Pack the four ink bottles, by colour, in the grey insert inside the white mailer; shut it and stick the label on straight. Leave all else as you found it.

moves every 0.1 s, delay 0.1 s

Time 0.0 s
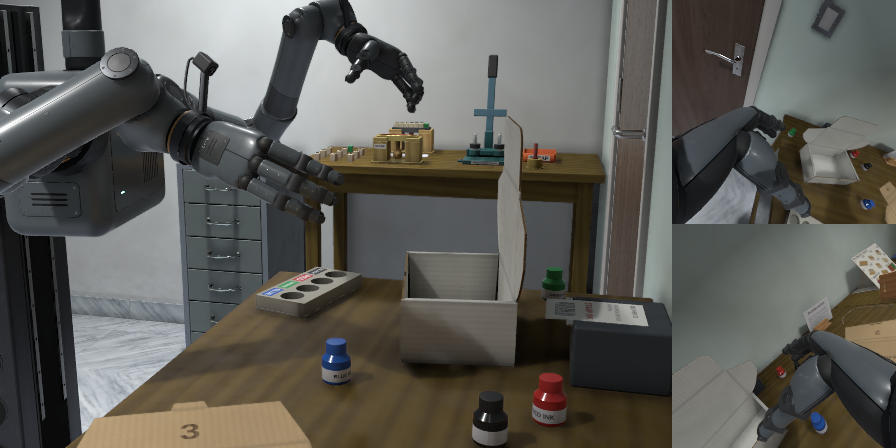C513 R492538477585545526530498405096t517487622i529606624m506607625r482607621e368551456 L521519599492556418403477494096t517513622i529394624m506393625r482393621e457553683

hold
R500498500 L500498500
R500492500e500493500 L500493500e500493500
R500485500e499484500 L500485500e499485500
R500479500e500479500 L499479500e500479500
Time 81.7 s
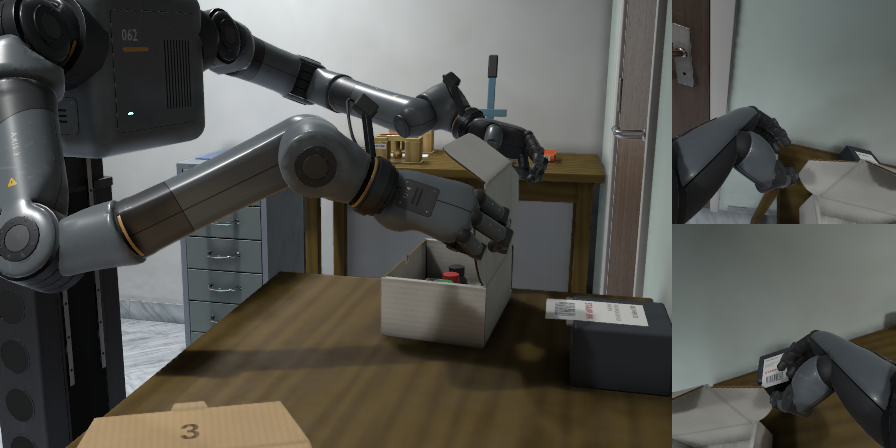C513 R539554473552557563577501436031t516523623i526571624m506571624r487540567e412559476 L574554572499557418400499500032t517477624i526428625m506429625r487460567e483519673

R500500501 L500500500
hold
hold
hold
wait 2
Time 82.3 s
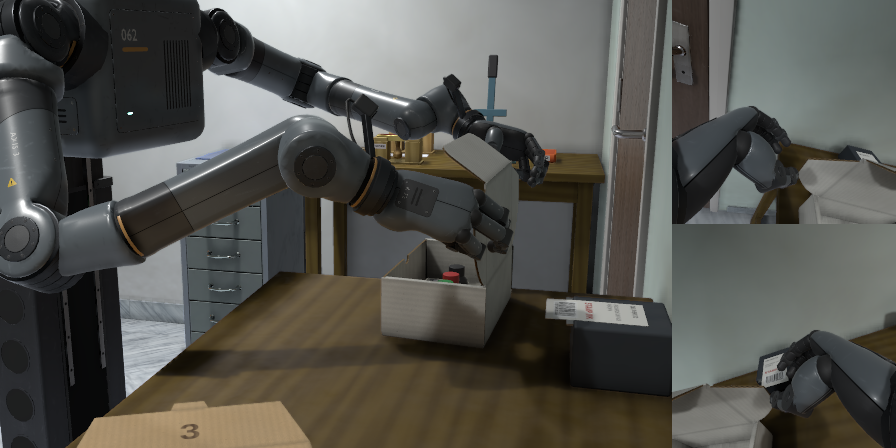C513 R539554473552558563577500436031t516523623i526571624m506571624r487540567e412559477 L574554572500558418400500500032t517477624i526428625m506429625r487460567e483521672

R500500500
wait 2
R499500508500502500500t501501500i500499500 L498501491500502500500t500499500
R499501516500503500500t501504500m500499500 L496501481500503500500t500497500i500503500m500503500
R501502517t500502500 L495502479i500501500m500502500
R503502515500501500500t500502500 L494503482500501500500t501490498i500505499m500505499r500500498
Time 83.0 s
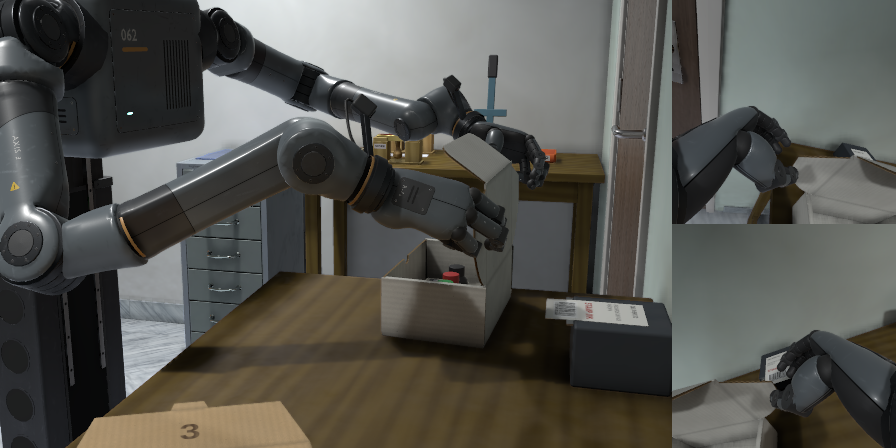C513 R539555477554558561575500434028t517525623i526570624m506570624r487540567e411560479 L572554567498557418400500503029t517476624i526430625m506430625r487460567e484522670

R504502513t501509498i500495499m500496499r500500498 L495502485500501500500t500496500i500504500m500504500r500500501
R503502510t500503500i500496500m500496500r500500501 L496501488i500504500r500500501
R502501506m500497501r500500501 L497501493t500499500i500501500m500502500r500500501
Rt500501500m500500501r500500501 Lt501487497i500506499m500507498r500500497
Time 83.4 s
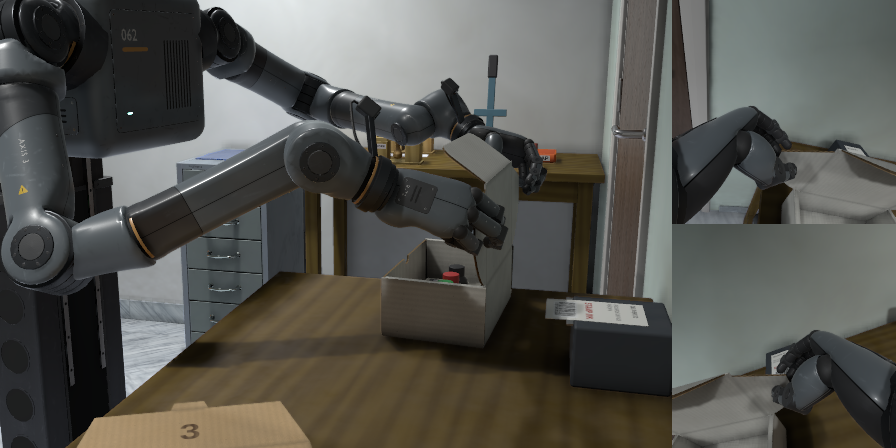C513 R541556482554558561574500433020t517530623i525566624m506566624r487540567e413562482 L570555561497557418400500503020t517471624i525434624m506435625r487460567e485528667

Rt501513497i500495499m500495498r500500497 Lt500501500i500501500m500500501r500500499
Rt500502500i500497500m500496500r500500499 Lt500502501m500501501r500500501
Rt499499502i500497501r500500501 L500500500t499501502i500502501m500504501
Rt499497502i500498501m500498501 Lr500500501
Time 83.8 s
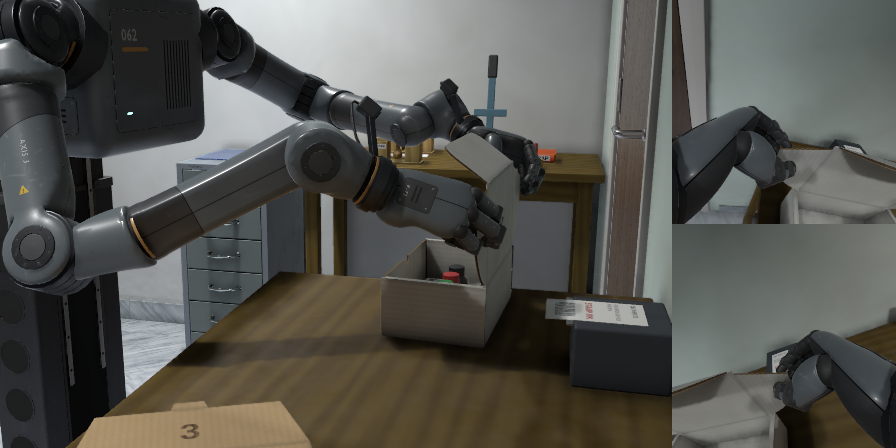C513 R541556482554558561574500433011t517535622i525563624m506563624r487540565e413562483 L570555561497558418400500503016t517469623i525436624m506437625r487460566e485528667

Rt500501501i500496500m500496500r500500501 Lt500495500i500505500m500506500
Rt500505500i499494500m500496500 Lt500494500i499506500m500506500
Rt500505500m500496500 Lt500494500i499506500m500506500
Rt500505500i499494500m500496500 Lt500499500i499506500m500501499
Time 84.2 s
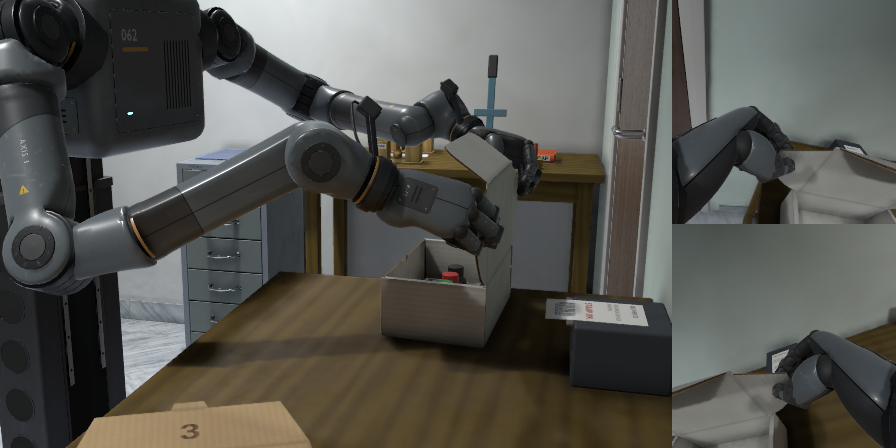C513 R541556482554558561574500433006t517536624i524558625m506559624r487540567e413562483 L570555561497558418400500503004t516464624i524442625m506444626r487460567e485528667

Rt500505500i499494500m500498500 Lt500497499i500503500m500503499
Rt501508497i500496498m500496498r500500499 Lt501487496i500504498m500508496r500500499
Rt502517493i499493496m500492496r500500497 Lt503478492i499508496m500513494r500500497
Rt503524488i499489494m500488493 Lt504472488i499511495m500515492
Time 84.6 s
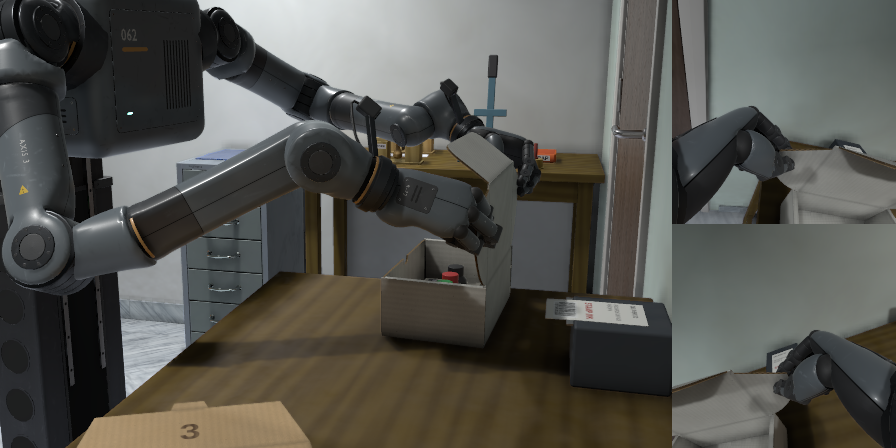C513 R541556482554558561575500433000t517539624i524554625m506557624r487540566e413562482 L570555561497558418400500503000t516462624i524447624m506445626r487460566e485528667

Rm500489494r500500497 Lt504474488m500515492r500500497
Rt503522490i499488495m500488494r500500497 Li499511495m500515492r500500497
Rr500500497 Lr500500497
Rr500500497 Lm500516492r500500497
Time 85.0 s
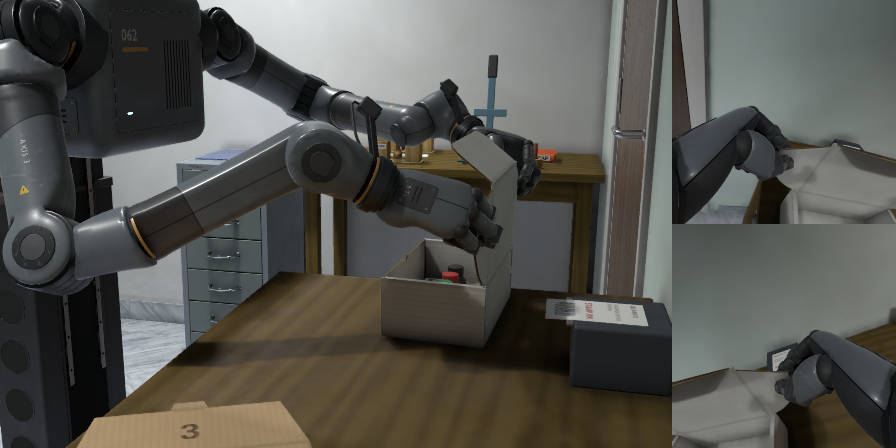C513 R541556483554558561575500433000t516540622i524553624m506556624r487540562e413562483 L570555560497558418400500504000t516460623i524447624m506445625r487460562e485528666

R499499499500501500500
R498500500500504500500r500501497 L497500500500496500500r500499497
R496500502500508500500 L495501501500492500500
R493500504500513500500 L492501502500488500500
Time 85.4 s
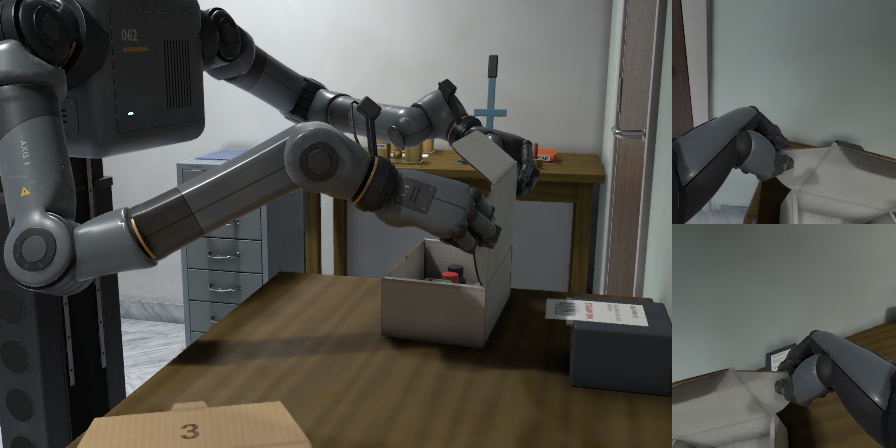C513 R541556482557558559572500430000t516540622i524553624m506556624r487541559e413563484 L570555560500558418400500500000t516460623i524447624m506445626r487459559e484530666

R492500505500516500500t504522490r500501498 L491502501500484500500r500499499
R492500506500517500500e493510524 L490502501500482501500e481534484
R492501507500518500500e493507518 L489502500500481501500e483530483
R492501508500518500500e494505516 L488503499500481500500
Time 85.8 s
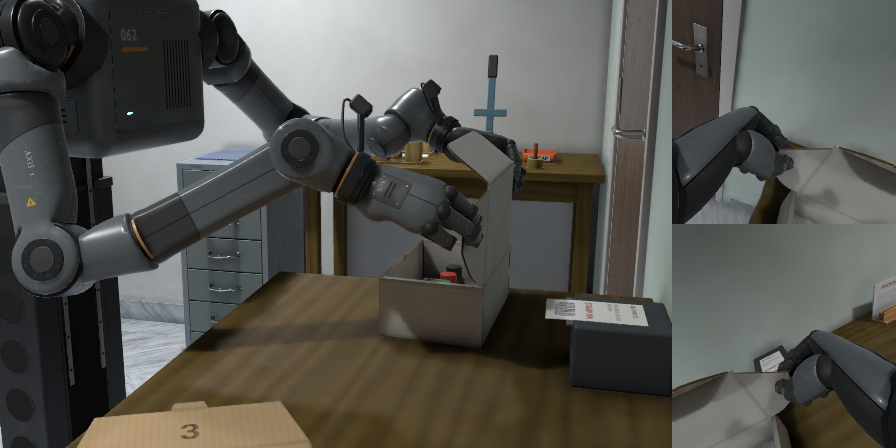C513 R537556484569558544553500415000t516540622i524553624m506557624r487542557e410567494 L566555562519558421403500476000t516460623i524447624m506445626r487458557e477544662

R492501510500518500500e496504515 L486503497500482500500
R491501514500518500500e498503514 L483503495500482501500
R491501518501518500500e501503512 L481503492500482501500
R493501523501516500500e505501509 L479503487500484500500
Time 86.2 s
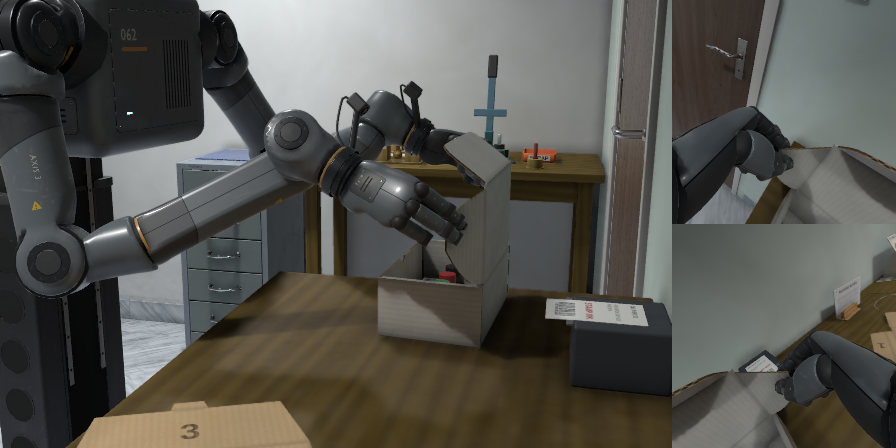C513 R533556488579558523528500404000t516541622i524553624m506557624r487542556e408569501 L561555561540558429413500451000t516460623i524447624m506445626r487458557e470555653

R496501528500513500500e509499506 L478503481500486500500
R500501528500510500500e513498502 L480503478500489501500
R503501524500507501500e515497499 L485502478500493501500
R504501516500503501500i499486494m500492496r500501500e511497499 L492502485500497500500
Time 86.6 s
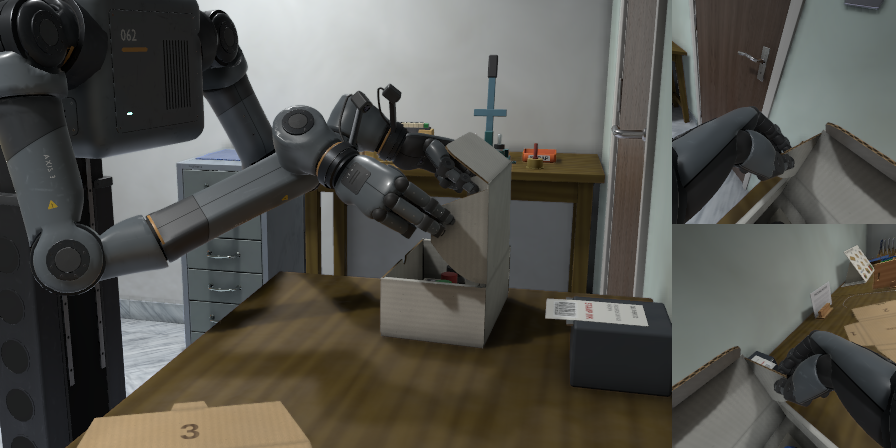C513 R532556498582557507508500400000t518540623i524555625m506553623r487542556e411569503 L552556555554558439425501434000t518461624i524446624m506448625r487458557e468562641

Lm500512493r500499499
Rt502524490i499486495m500494497 L498502496499501501500
R502500503
hold
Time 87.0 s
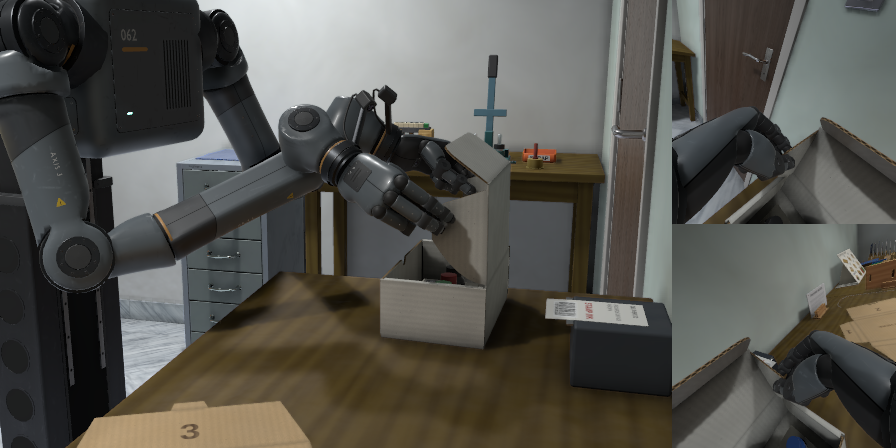C513 R532556501582557504505500400000t518539623i524556625m506553623r486543556e414568503 L551556554556557440427501432000t518461624i524445624m506448625r486457556e468563637

hold
R501500499500496500500t501518493i499489496m500495498e499499492 L501501500500503501500t501480492i499510496m500509495
R500500496500495500500t500506498i500496499m500498499e497498485 L502501503500505501500t500493498i500504499m500503499
R500500495500495501500t500499500i500501500m500501500e496498486 L503501504500505501500t500501500i500499500m500499500
R500500494500495501500i500500499 L503501505500505500500
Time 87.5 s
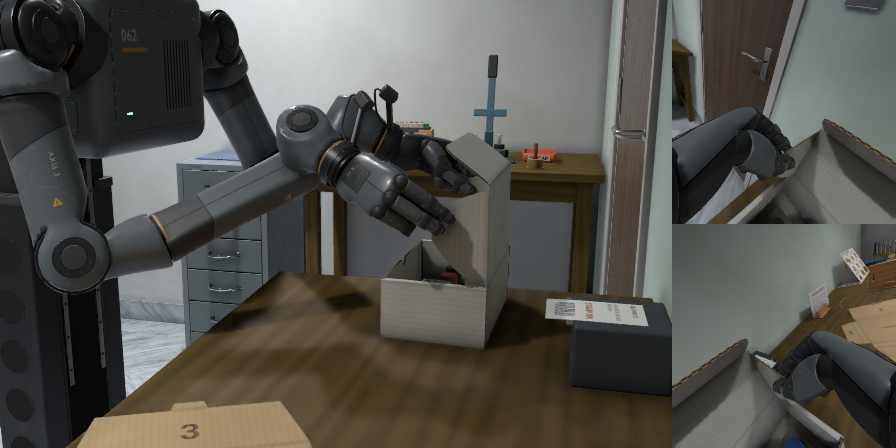C513 R532556499582557506508500400000t518539624i524556625m506553623r486543556e413568500 L552556554554558439425501434000t518461624i524445624m506448625r486457556e468563639

R499500492500495500500i500501500m500501500 L504500507500504500500i500499500m500499500
R498499492500496500500i500499500 L504500508499504500500
R497499491500496500500t500497500i500503500m500503500 L504500508500504500500t500503500i500497500m500497500
R496499491500495500500t500496500m500503500r500499502 L504499510500505500500m500496500r500501502
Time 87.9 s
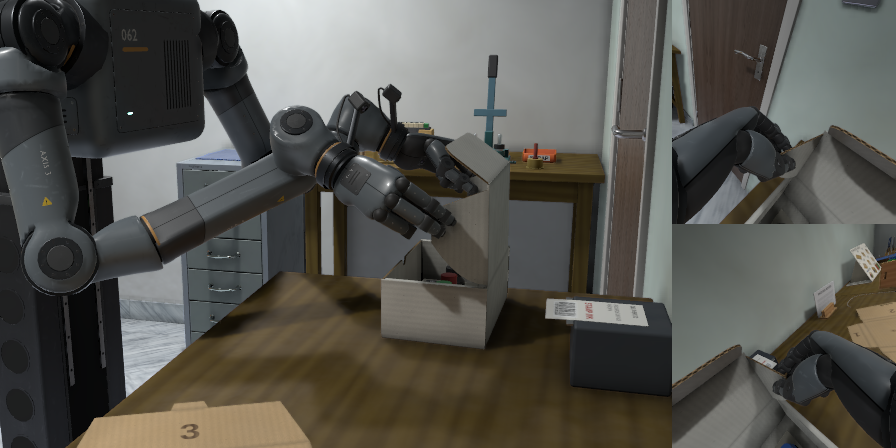C513 R531556497581557511514500401002t518538624i524558625m506555623r486543556e410568497 L553556557550558436421500439002t518463624i524443624m506446625r486457556e467561644

R493500489500493501500t499491500i501508500m500510501r500498504 L502499514500508501500t499508500i501492500m500489499r500502504
R491500486500491500500t499497500i500502500m500506501r500499505 L502499519500510500500t499502500i500498500m500494499r500501505
R488498484500489500500t499494500i500505500m500508501r500499505 L501497522500512500500t499505499i501494500m500494499r500501505
R486495483500487500500t499498500i500501499m500503500r500499505 L502493523500514500500t500502499i500497500m500499500r500501505e494475538
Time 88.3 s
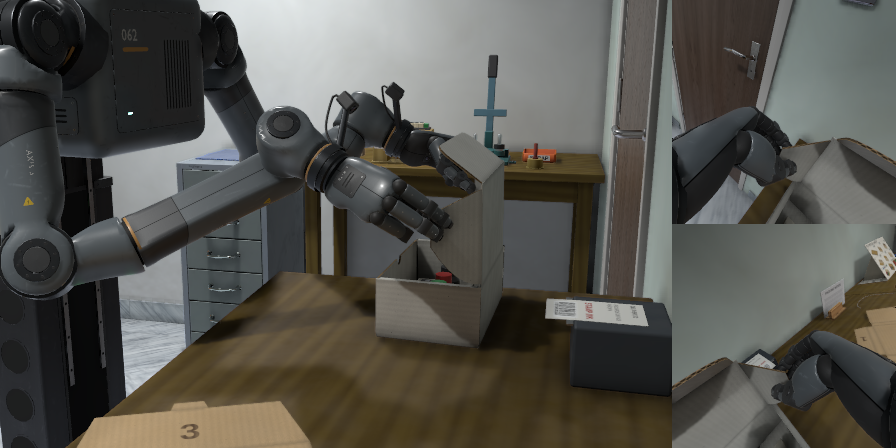C513 R529556492579557520524500403016t518532624i525564625m506563624r487541560e404567492 L555556563543558431415500448015t517468624i525438624m506437624r487459560e465557653

R490484484500486500500t500492500i501507500m500507500r500499504e485488470 L505482519500516499500t500508500i501491500m500494500r500501504e504466538
R496472487499487500500t500497500i500502500m500501500r500500503e497485468 L508470513501518499500t500504500i500496500m500498500r500500503
R502460490498487500500t500493500i501506500m500506500r500500502e509482469 L511462509502518498500t500508500i501493500m500493500r500500502
R506453491498487500500t500498500i500502500m500502500e518479469 L512458506502518498500t500503500i500497500m500497500
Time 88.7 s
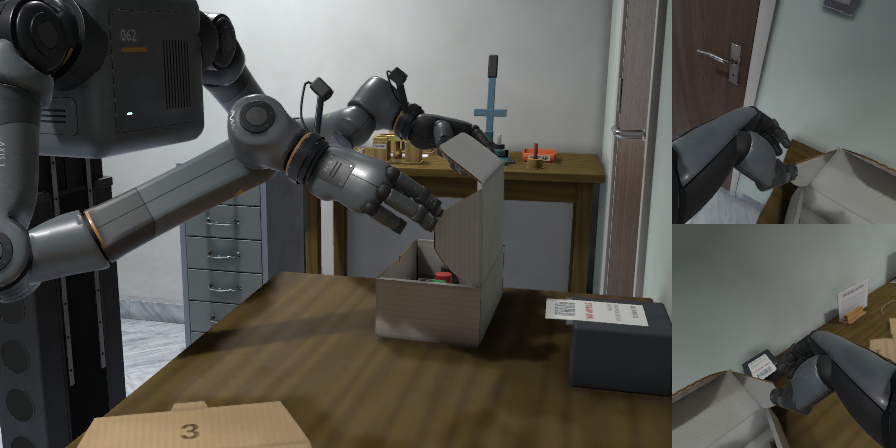C513 R524549486574557535543499410026t517526624i525568625m506569624r487540566e398563480 L556548570525558423405501470026t517474623i526431624m506432624r487460566e466543668

R509453492498486500500t500493500i501507500m500507500e521476469 L512457505502518498500t500508500i501493500m500492500
R511461493497485500500t500498500i500502500m500502500e519474471 L512459504502518498500t500503500i500497500m500497500
R512475494497483500500t500493500i501506500m500506500e513476476 L511465501502518498500t500507500i501493500m500493500
R512488495497482500500t500498500i500502500m500502500 L512473500502518498500t500503500i500498500m500498500e515443502
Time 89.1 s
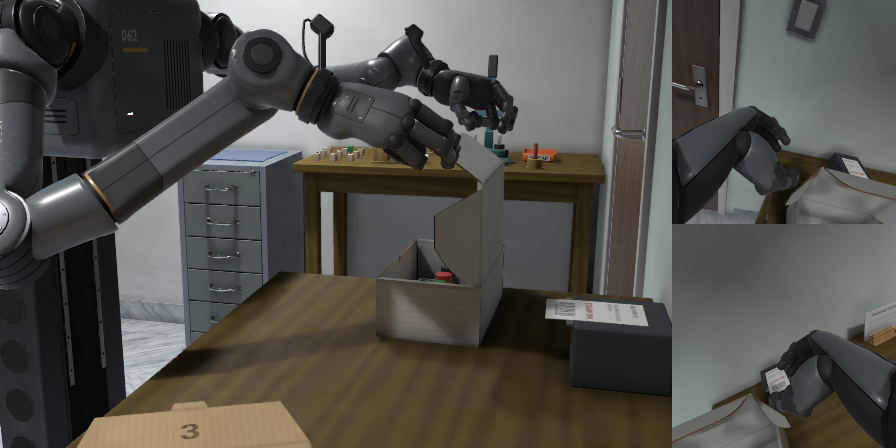C513 R528530483565559548562496421037t517521624i526573625m506575624r487540567e406552466 L560530572505560420400506498039t517480623i526425625m506426624r487460567e475517678

R513500495498482500500t500493500i501507500m500507500 L513483498502518498500t500506500i500495500m500494500e516466495
R513509496498482499500t500494500m500504500 L513494496502518498500t500503500i500499500m500498500
R514516498497482499500 L513506492502518499500t500504500i500497500m500496500
R515520498497483500500t500498500i500501500 L512518488502519499500
